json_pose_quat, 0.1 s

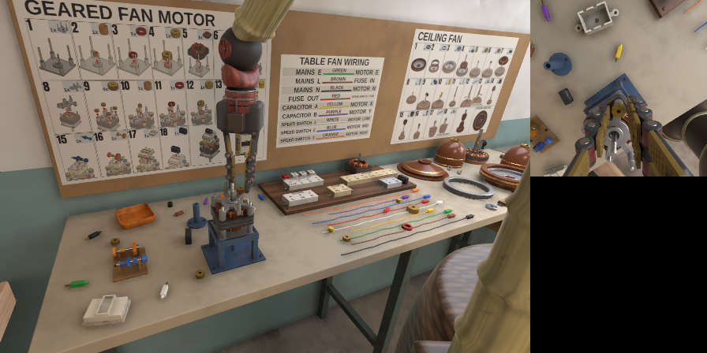R 435 419 176, 0 0 -100, -15 -99 0, 24. Camera -174 368 459, 91 -1 -41, 1 -100 4
{"arm": {"position": [0.435, 0.419, 0.176], "rotation": [0.001, 0.997, -0.073, 0.000], "gripper": 0.024}}

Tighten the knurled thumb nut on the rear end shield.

{"arm": {"position": [0.435, 0.419, 0.172], "rotation": [0.000, 0.987, 0.161, -0.001], "gripper": 0.013}}
